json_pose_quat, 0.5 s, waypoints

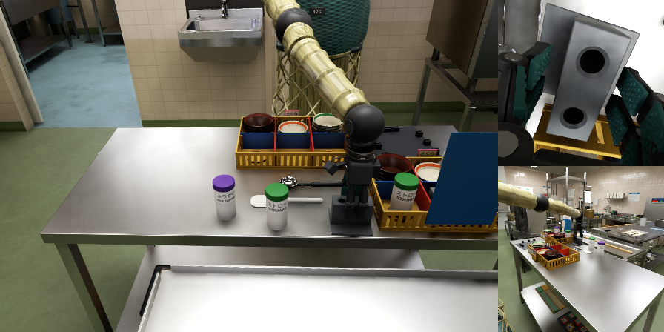R 971 169 64, -1 0 -100, -99 -13 1, 65. Base. Camera 1756 103 697, -80 -21 -56, -22 97 -4
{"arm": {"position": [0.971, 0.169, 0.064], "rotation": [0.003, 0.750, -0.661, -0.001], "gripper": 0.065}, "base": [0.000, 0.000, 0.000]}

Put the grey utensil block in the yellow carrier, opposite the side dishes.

{"arm": {"position": [0.971, 0.168, 0.069], "rotation": [0.003, 0.750, -0.661, -0.002], "gripper": 0.030}}
